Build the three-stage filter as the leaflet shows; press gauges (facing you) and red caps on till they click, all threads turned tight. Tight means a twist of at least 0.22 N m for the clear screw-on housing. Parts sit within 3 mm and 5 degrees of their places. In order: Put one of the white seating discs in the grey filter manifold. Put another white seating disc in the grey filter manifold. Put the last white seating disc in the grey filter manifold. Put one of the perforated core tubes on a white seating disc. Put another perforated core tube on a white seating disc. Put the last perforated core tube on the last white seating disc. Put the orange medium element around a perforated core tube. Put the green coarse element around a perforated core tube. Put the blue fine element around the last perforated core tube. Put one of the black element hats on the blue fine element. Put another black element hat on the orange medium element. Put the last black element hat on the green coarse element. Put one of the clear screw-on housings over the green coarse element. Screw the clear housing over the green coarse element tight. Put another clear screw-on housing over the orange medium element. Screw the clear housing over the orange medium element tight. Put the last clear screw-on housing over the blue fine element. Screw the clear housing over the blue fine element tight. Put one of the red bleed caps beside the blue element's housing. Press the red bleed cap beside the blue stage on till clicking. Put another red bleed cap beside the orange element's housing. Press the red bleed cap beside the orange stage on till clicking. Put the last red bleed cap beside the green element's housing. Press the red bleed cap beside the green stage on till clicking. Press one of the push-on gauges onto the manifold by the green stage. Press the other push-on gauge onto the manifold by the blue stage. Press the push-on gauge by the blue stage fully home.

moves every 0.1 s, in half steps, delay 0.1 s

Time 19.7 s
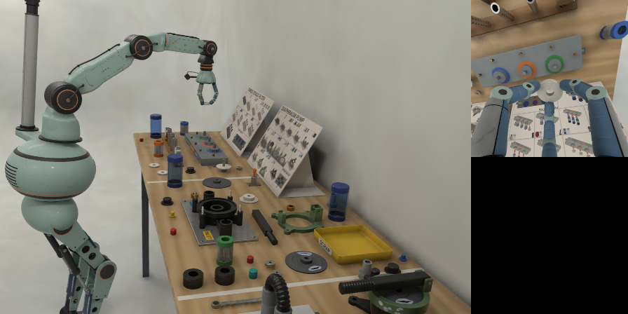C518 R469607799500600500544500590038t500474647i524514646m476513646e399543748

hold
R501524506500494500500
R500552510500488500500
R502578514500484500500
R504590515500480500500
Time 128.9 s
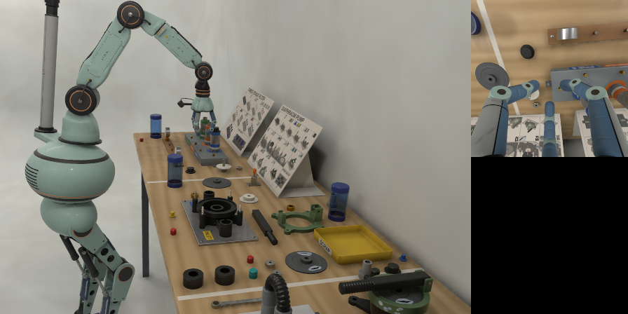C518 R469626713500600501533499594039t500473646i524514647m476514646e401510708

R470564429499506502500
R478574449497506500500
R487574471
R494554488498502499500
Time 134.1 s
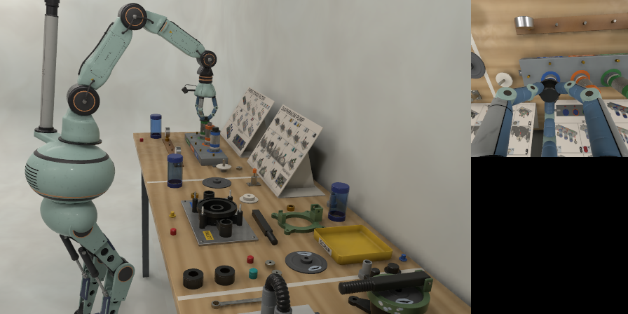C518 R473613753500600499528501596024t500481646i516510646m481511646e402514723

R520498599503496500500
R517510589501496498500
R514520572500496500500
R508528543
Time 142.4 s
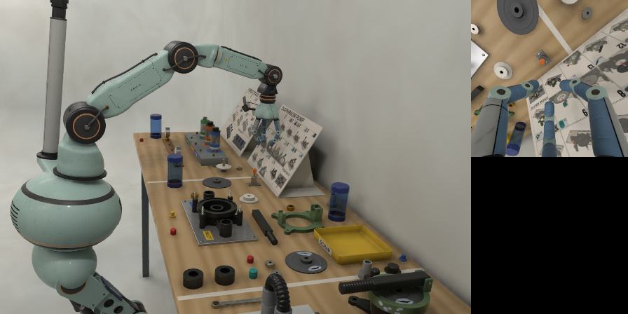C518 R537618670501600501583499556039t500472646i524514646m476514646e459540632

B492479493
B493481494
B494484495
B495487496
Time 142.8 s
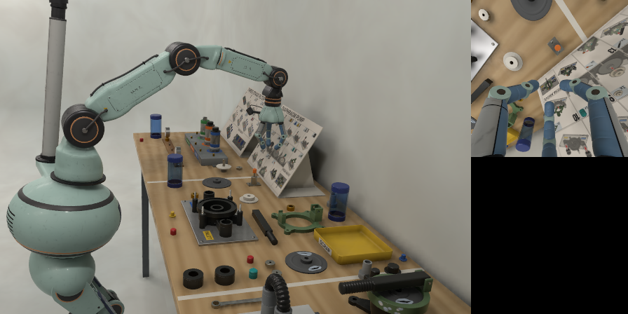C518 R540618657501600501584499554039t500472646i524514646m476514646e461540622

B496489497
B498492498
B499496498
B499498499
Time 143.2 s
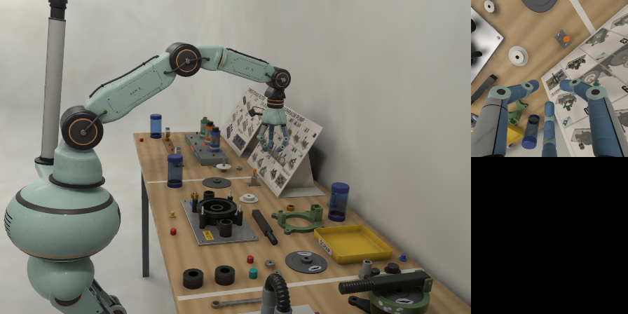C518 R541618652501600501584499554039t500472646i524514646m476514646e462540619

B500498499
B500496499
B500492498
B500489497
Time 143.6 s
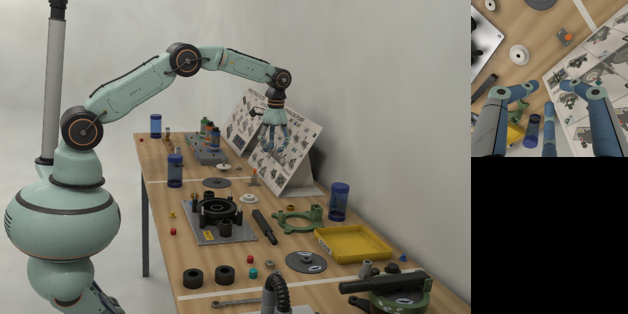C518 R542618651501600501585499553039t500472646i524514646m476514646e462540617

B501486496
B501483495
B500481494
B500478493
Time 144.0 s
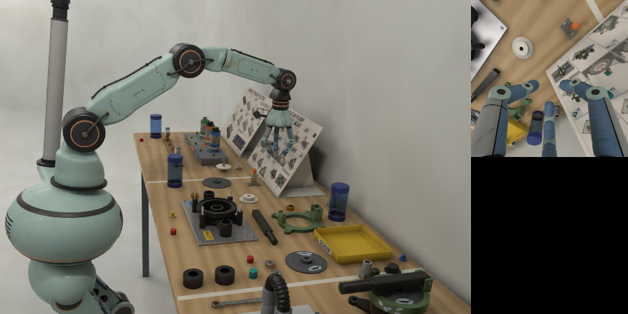C518 R546618643501600501585499552039t500472646i524514646m476514646e467540609

B500476492
B501474491
B501472491
B501469491
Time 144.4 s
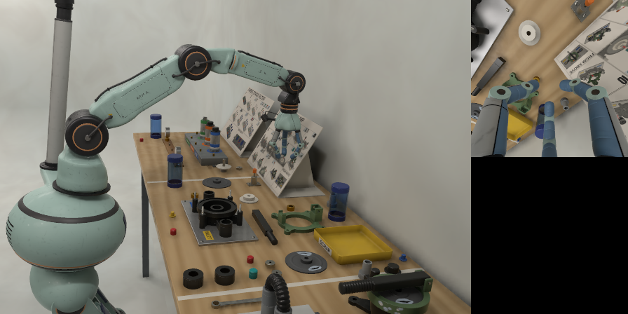C518 R552618632501600501586499550039t500472646i524514646m476514646e472540601

B500467490
B500466489
B501465489
B501464489
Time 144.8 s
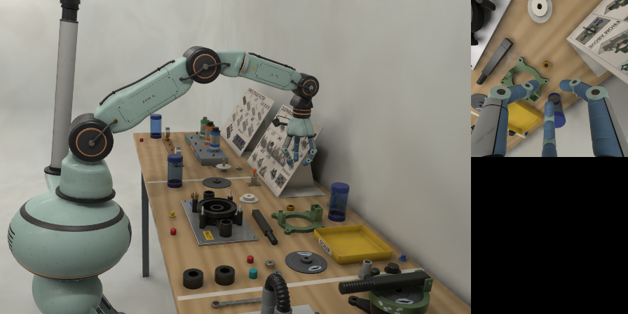C518 R562618612501600501588499547039t500472646i524514646m476514646e481540583

B501463488
B500461488
B500461488
B501460488
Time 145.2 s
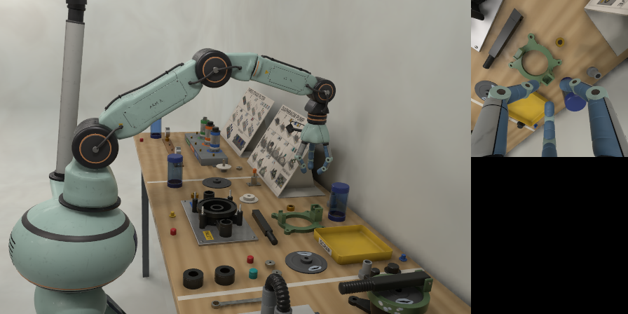C518 R570618595501600501589499545039t500472646i524514646m476514646e487540570

B501460487
B501461488
B500461488
B500462488
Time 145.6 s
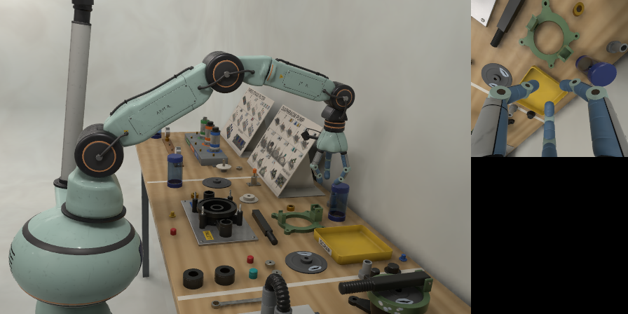C518 R580618571501600501591499541039t500472646i524514646m476514646e497540547

B501462488
B501463488
B501464489
B500466490
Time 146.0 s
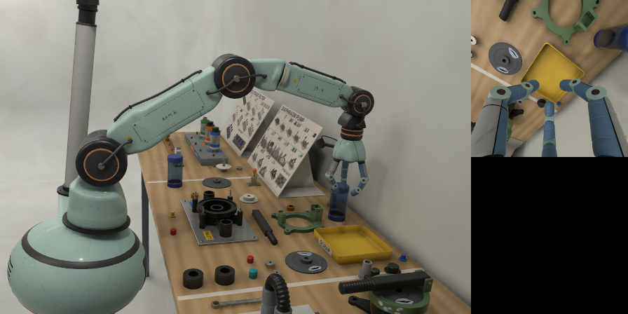C518 R587618552501600501593499538039t500472646i524514646m476514646e503540534

B500468490
B501469490
B501471491
B501473492
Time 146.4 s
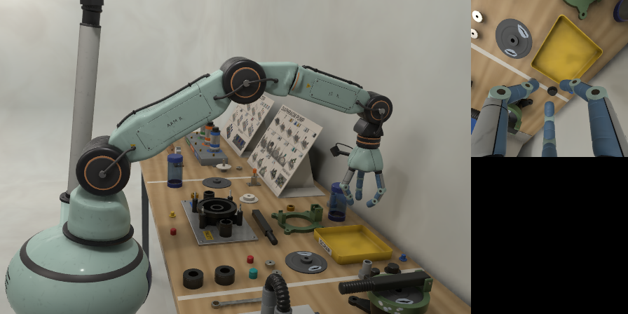C518 R594618532501600501594499535039t500472646i524514646m476514646e510540515

B500475492
B500478493
B500481494
B501484495
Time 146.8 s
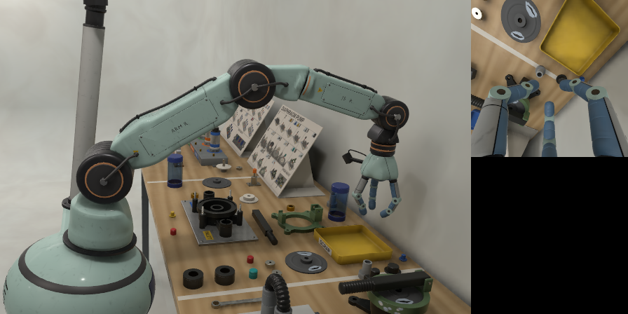C518 R597618520501600501594499533039t500472646i524514646m476514646e512540506

B501486495
B500488496
B500492498
B500495499
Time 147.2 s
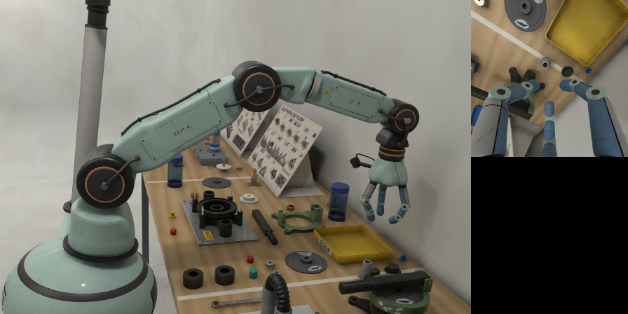C518 R600618511501600501595499531039t500472646i524514646m476514646e515540498

hold
hold
hold
hold
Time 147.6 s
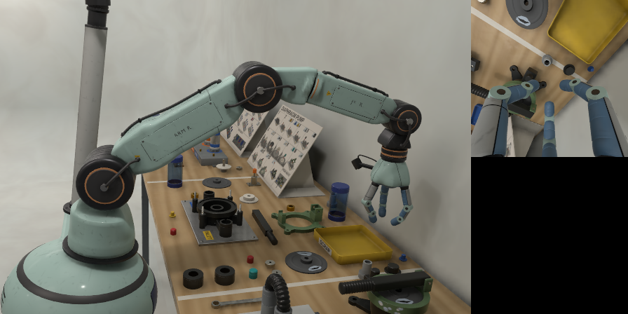C518 R600618510501600501595499531039t500472646i524514646m476514646e515540497

hold
R509512505501522494500
R520524513501544490500
R524528515502552488500
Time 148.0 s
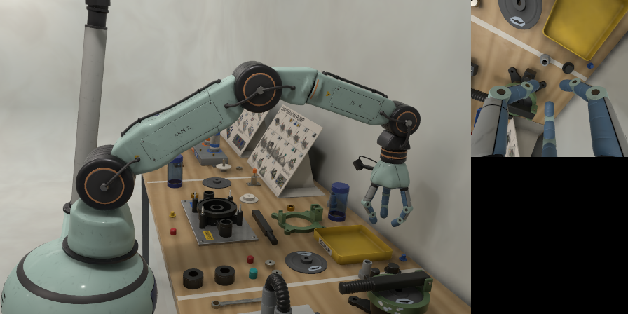C518 R602621511505600501599495516039t500472646i524514646m476514646e515541498

R526530516500552488500
R532534518499544490500
R537544523499534492500
R543560524499518494500
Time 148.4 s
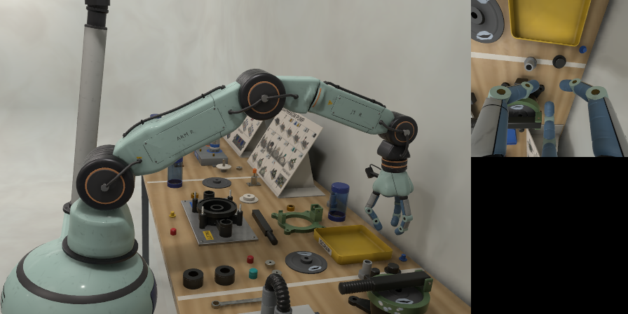C518 R608627515511599499598489485039t500472646i524514646m476514646e517545500

R543574526
R530572516
R515560508
R506538503500500498500
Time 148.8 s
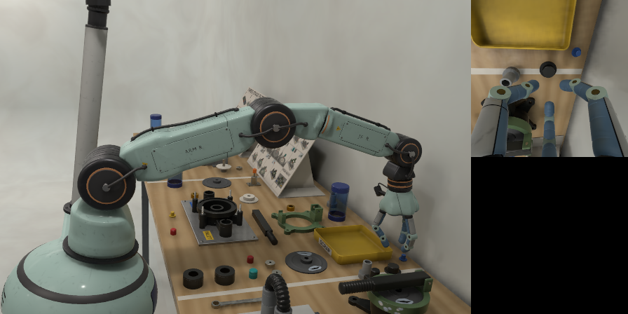C518 R616643519512599498597488480039t500472646i524514646m476514646e525563504

R500520500
R500508500
R500504500
hold
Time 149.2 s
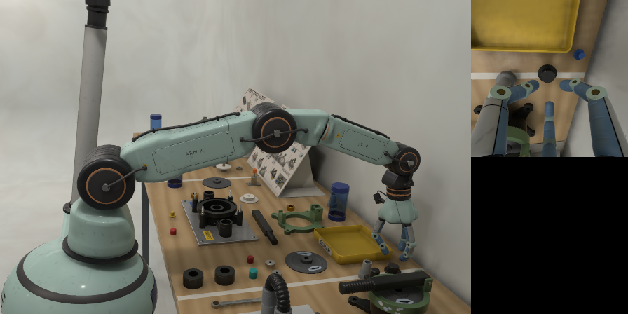C518 R616646519513599498597487480039t500472646i524514646m476514646e525564504

hold
hold
R499518504
R499536510
R501544508
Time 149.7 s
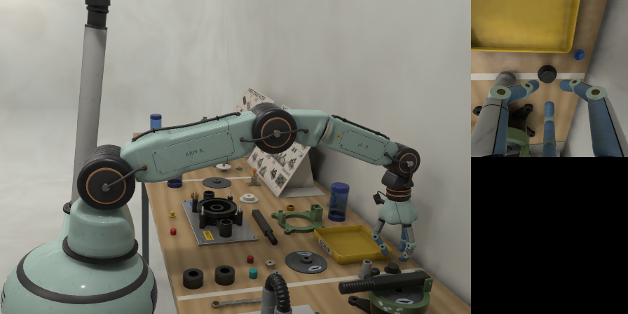C518 R616649520513599498597487480039t500472646i524514646m476514646e525566504

R501542504
R500534502
R500522502
R498510500
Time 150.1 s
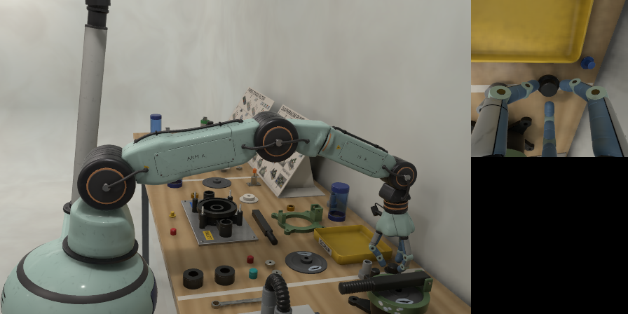C518 R616657521513599498597487480039t500472646i524514646m476514646e526570505

R500504500
hold
R500502500
hold
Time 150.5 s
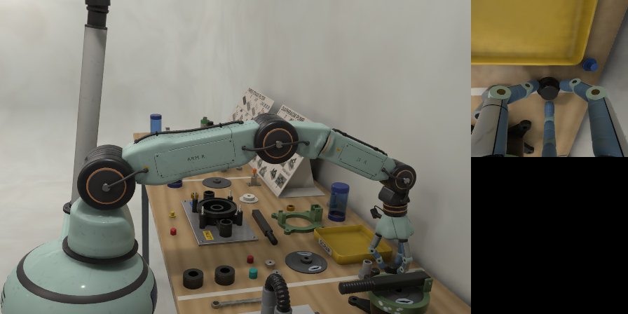C518 R616658521513599498597487480039t500472646i524514646m476514646e527571505

hold
hold
Rt500505500i496498500m503498500
hold
Rt500505500
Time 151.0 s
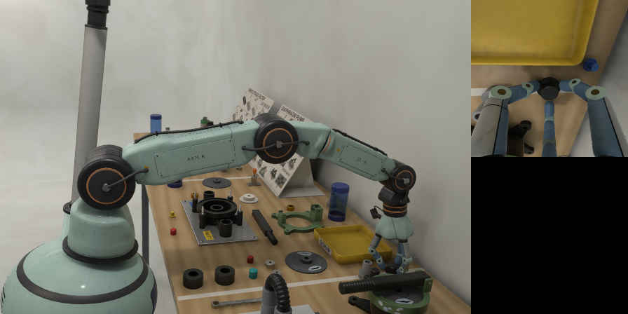C518 R616658521513599498597487480034t500476646i522512646m478512646e527571505

Rt500505500i496498500m503498500
Rt500505500i496498500m503499500
Rt500505500i496498500m503499501
Rt500501500i499499500m501500500
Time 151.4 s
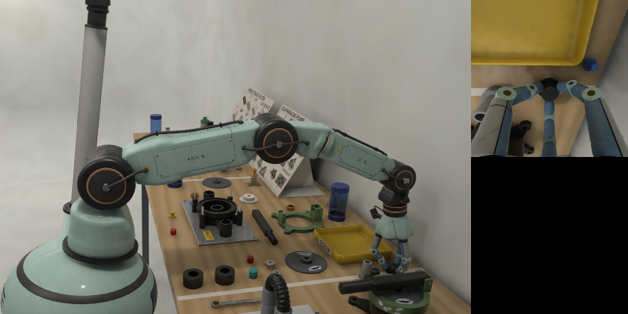C518 R616658521513599498597487480028t500480647i519511647m480511646e527571505

Rt500503498i495497497m505497498
R500500500t500506496i491494495m509494495
Rt500508496i489493494m511494495
hold
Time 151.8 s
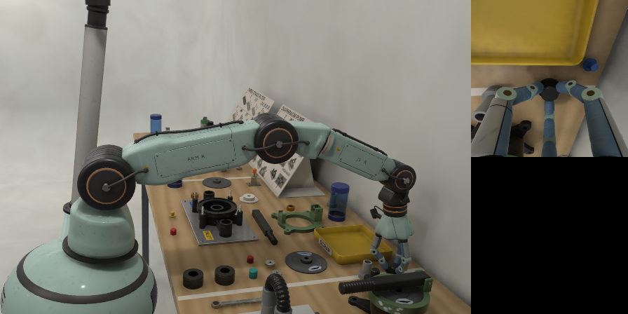C518 R616658521513599498597487480026t500480646i518510646m481510646e527571505

Ri490495496
hold
hold
R500474500
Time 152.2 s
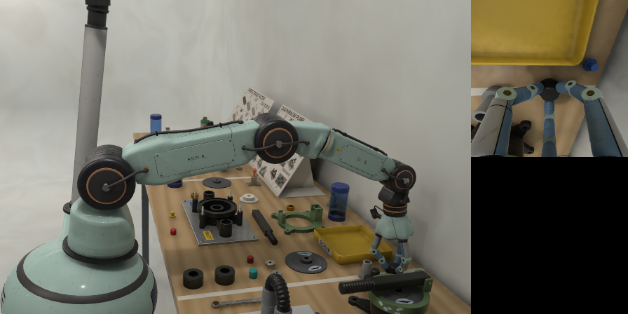C518 R616658521513599498597487480025t500481646i517510646m481510646e527570505

R498446502
R491422505
R483408508
R472402512
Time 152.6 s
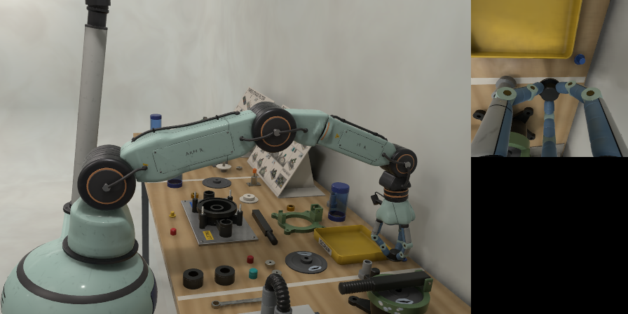C518 R615645522513599498597487480025t500481646i517510646m481510646e525564505

R463406517
R453410522
R446418525
R450428523
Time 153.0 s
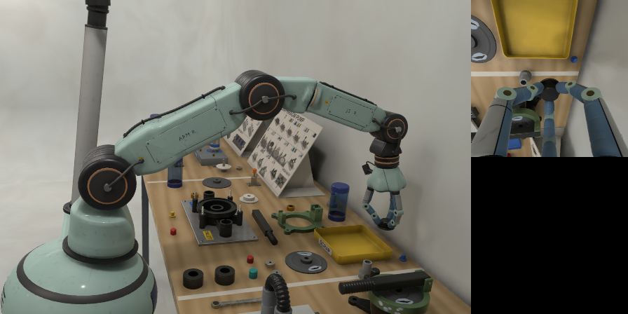C518 R606625526514599498597486480025t500481646i517510646m481510646e517546505

R459444519500502502500
R476470511
R494490503
hold
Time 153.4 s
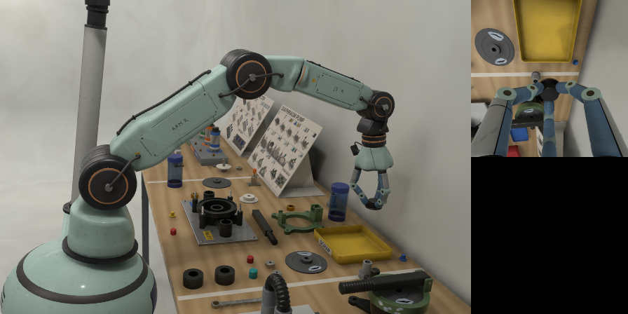C518 R599615529513599497597487479025t500481646i517510646m481510646e509535506

hold
hold
hold
B500501500
B500503501
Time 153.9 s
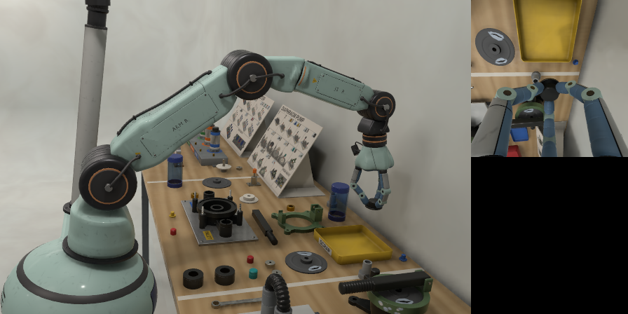C518 R599615529513599498597487479025t500481646i517510646m481510646e509536506

B499506502
B499509503
B499513504
R500500502 B498516506
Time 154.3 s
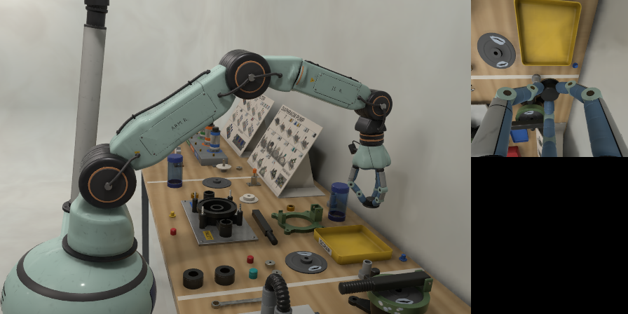C518 R597615533513599498597487480025t500481646i517510646m481510646e508536509

B497519507
B497521507
B497523508
Ri491494496 B497526509
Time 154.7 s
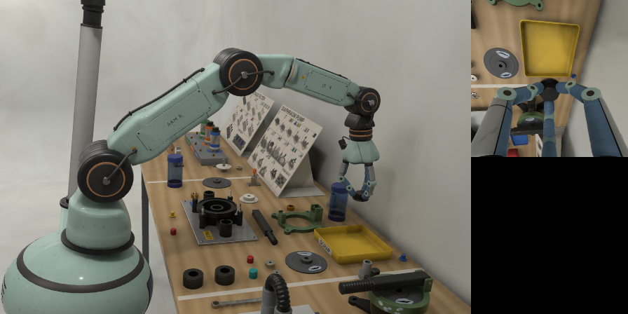C518 R592615545513599498598487482025t500481646i517510646m481510646e503536520

B497529510
B497531510
B496533511
B496534512
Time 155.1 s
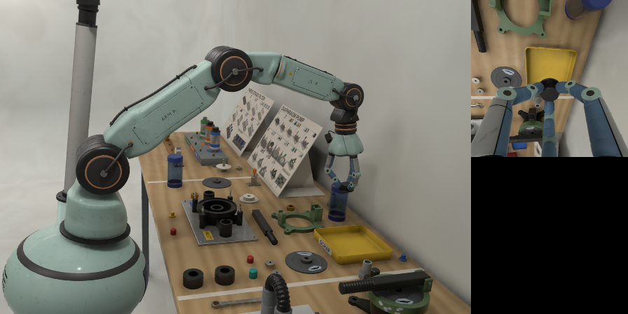C518 R585615563513599498598487485025t500481646i518510646m481511646e497536534

B495536512
B495537512
B495538513
B496539514
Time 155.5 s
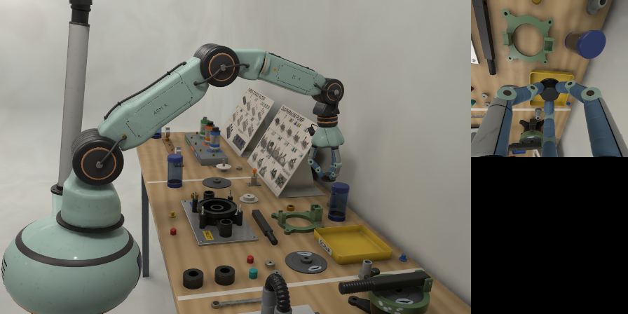C518 R575615583513599499599487489025t500481646i518510646m481511646e489536551

B495539514
B495539513
Ri491495496m510494495 B495539513
B495539513
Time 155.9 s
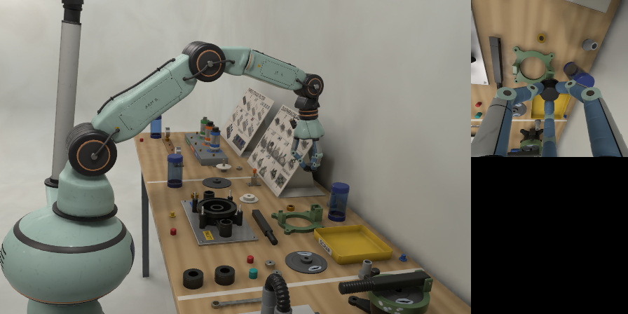C518 R564615604513599499599487493025t500481646i518510646m481510646e479536569

B495538513
B496537513
B496537513
B496535512
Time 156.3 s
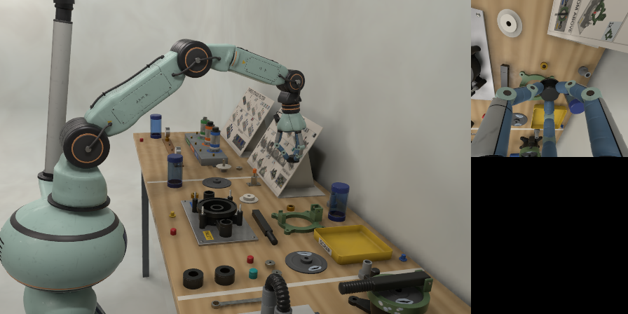C518 R553615624513599500599487497025t500481646i518510646m481510646e469536586

B496533511
B496531510
B496530510
B497528510
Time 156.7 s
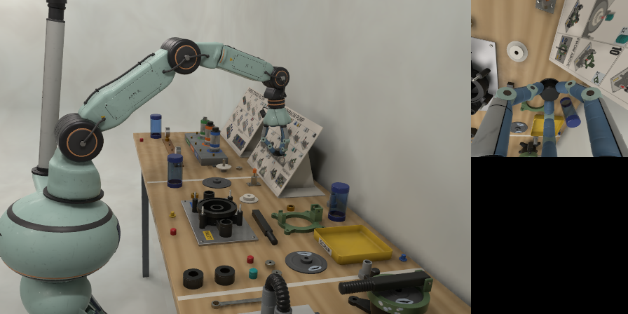C518 R544615638513599500599487500025t500481646i518510646m481510646e462536596

B497525509
B497522507
B498519506
B498516506
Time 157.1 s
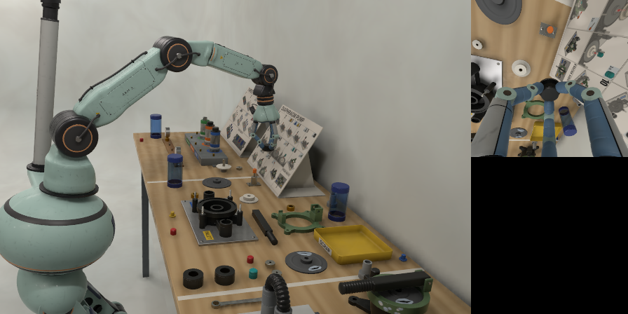C518 R535615652513599500599487503025t500481646i518510646m481510646e454536609

B498514505
B499511504
B499507502
B500504501
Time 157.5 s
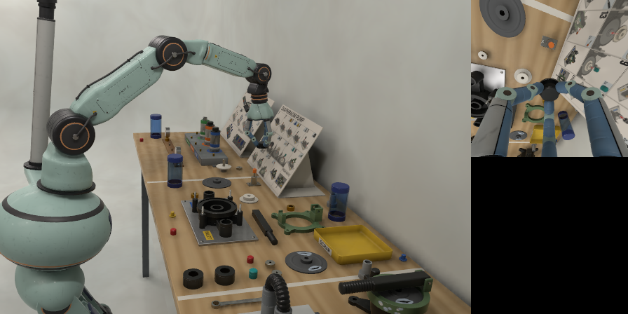C518 R531615657513599501599487504025t500481646i518510646m481510646e451536613

hold
B501502501
B502505502
B504509503
